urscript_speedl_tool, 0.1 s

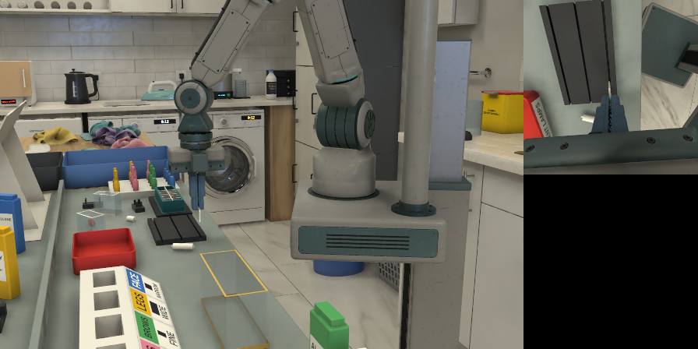R -138 306 1121, 0 100 0, 95 0 31, 1. Base. Camera 381, 0 21 98, 100 1 0

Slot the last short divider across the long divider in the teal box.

speedl(in_tool([0.139, -0.007, -0.088, 0.00, 0.00, -0.76]), a=5)
rq_move(254)
set_base([0.000, 0.000, 0.00])
